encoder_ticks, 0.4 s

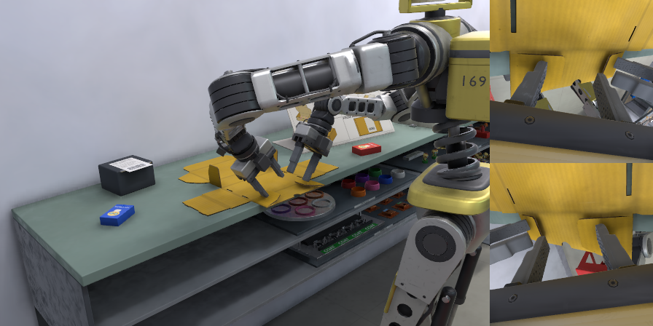R joints 39 26 -65 113 50 -68 86, 367 41 42, 15 55 -82, -21 -79 -57, 60. L joints 80 52 -108 100 116 -50 17, 393 138 41, -15 -55 -82, -21 -79 57, 59. Torso joints 466. Base. Camera -286 1100 487, 59 -74 -31, -80 -60 -7
2492,2346,1308,3329,2616,1272,3022,60,2964,2642,824,3189,3362,1474,2238,59,466,0,0,2048

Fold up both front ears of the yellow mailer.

2546,2345,1321,3369,2656,1159,3064,60,3033,2663,819,3229,3319,1420,2308,60,466,0,0,2048
